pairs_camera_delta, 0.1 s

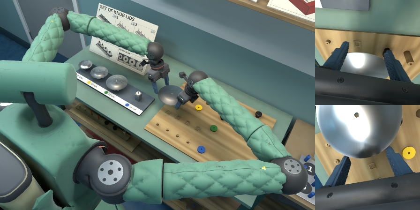R 124 -12 1316, -24 45 86, 71 -53 47, 70. L 22 -91 1376, 17 77 61, 70 -53 48, 71. Base. Camera 1124, 4 -64 -77

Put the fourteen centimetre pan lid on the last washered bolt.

R: position x=-49 y=-14 z=+9 rotation rx=+0.5 ry=-1.5 rz=-0.9 grip=-1 | L: position x=-49 y=-10 z=+6 rotation rx=+0.0 ry=-0.9 rz=-0.9 grip=-1 | base forward=+0 left=+0 turn_left=+0.0
